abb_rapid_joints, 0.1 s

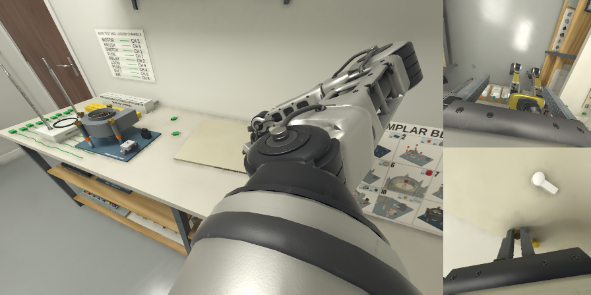R joints 62 120 -103 108 -87 50 24, 139 -566 28, 0 0 -100, -63 -78 0, 14. L joints 155 41 -111 105 -38 102 -119, 300 164 442, 0 0 -100, 0 -100 0, 110. Torso joints 407. Base. Head -66 38. Camera 75 -79 493, 32 -72 -61, -91 -41 0
T_ROB_R: MoveAbsJ [61.5,120.3,-102.9,108.3,-87.1,49.9,24.0], vmax, fine, tool0;
T_ROB_R: g_MoveTo 13.9;
T_ROB_L: MoveAbsJ [155.4,40.8,-110.5,105.4,-37.7,102.3,-118.6], vmax, fine, tool0;
T_ROB_L: g_MoveTo 110.0;
Set_torso [407.4];
Set_base [0.0,0.0,0.0];
Set_head [-66.1,37.9];

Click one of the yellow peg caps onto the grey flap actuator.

T_ROB_R: MoveAbsJ [61.8,122.9,-99.0,110.2,-86.1,54.1,23.9], vmax, fine, tool0;
T_ROB_R: g_MoveTo 0.0;
T_ROB_L: MoveAbsJ [155.4,40.9,-110.6,105.6,-37.8,102.2,-118.6], vmax, fine, tool0;
Set_torso [408.2];
Set_base [0.2,0.0,0.0];
Set_head [-66.0,37.9];
